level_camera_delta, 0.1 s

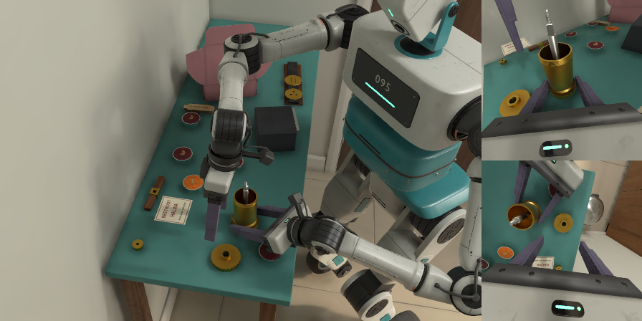R -46 896 686, -12 99 -12, -20 -14 -97, 92. L 24 1005 770, -67 50 55, 64 0 77, 69. Base. Camera 1025, 1 72 70, 100 -1 0

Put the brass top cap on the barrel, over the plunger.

R514533478510497491500 L500500500500500500490 B500500500
